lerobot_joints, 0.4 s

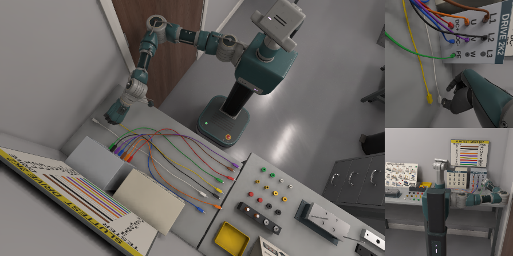R joints 87 76 -88 100 44 -54 4, 606 -460 73, 25 -63 -74, 94 35 1, 10, tips 15 29 125, 15 64 125, 6 44 74, -10 40 66, -22 40 59. Torso joints 598. Base. Camera 704 -1 1003, -28 -11 -95, -55 84 6
{"j1.pos": 86.5, "j2.pos": 76.1, "j3.pos": -87.5, "j4.pos": 99.6, "j5.pos": 44.0, "j6.pos": -53.9, "j7.pos": 3.9, "grip.pos": 10, "thumb_x.pos": 15.1, "thumb_y.pos": 29.1, "thumb_z.pos": 124.6, "index_x.pos": 15.1, "index_y.pos": 64.2, "index_z.pos": 125.3, "middle_x.pos": 6.5, "middle_y.pos": 43.7, "middle_z.pos": 74.2, "ring_x.pos": -9.8, "ring_y.pos": 40.4, "ring_z.pos": 66.2, "little_x.pos": -21.6, "little_y.pos": 39.5, "little_z.pos": 59.4, "t1.pos": 597.8, "forward.pos": 0.0, "left.pos": 0.0, "turn_left.pos": 0.0}

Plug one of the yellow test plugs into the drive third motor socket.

{"j1.pos": 83.4, "j2.pos": 70.6, "j3.pos": -87.5, "j4.pos": 96.0, "j5.pos": 34.5, "j6.pos": -67.7, "j7.pos": 21.6, "grip.pos": 10, "thumb_x.pos": 14.9, "thumb_y.pos": 29.2, "thumb_z.pos": 124.6, "index_x.pos": 14.6, "index_y.pos": 64.0, "index_z.pos": 125.7, "middle_x.pos": 6.4, "middle_y.pos": 43.8, "middle_z.pos": 74.3, "ring_x.pos": -9.8, "ring_y.pos": 40.3, "ring_z.pos": 65.5, "little_x.pos": -21.4, "little_y.pos": 39.5, "little_z.pos": 59.0, "t1.pos": 597.8, "forward.pos": -0.2, "left.pos": 0.0, "turn_left.pos": 0.0}
